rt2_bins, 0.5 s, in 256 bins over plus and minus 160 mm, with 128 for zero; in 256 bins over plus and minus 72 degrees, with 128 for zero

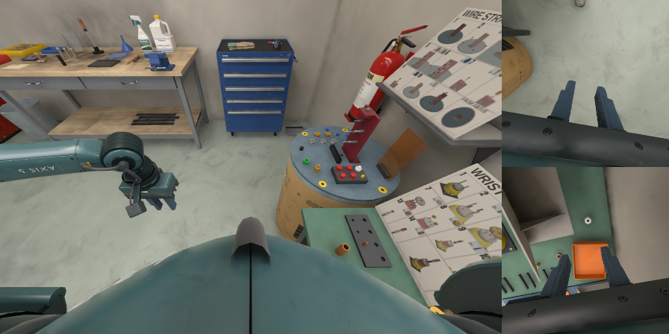R 54 -745 295, 1 -1 -100, 1 -100 1, 44. L 341 243 189, 0 0 -100, -1 100 0, 30. Base. Head 0 49. Camera 108 0 619, 66 0 -75, 0 -100 0

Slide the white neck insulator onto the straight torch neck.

0 128 128 113 128 128 128 153 128 128 113 128 128 128 186 128 128 128 128 128
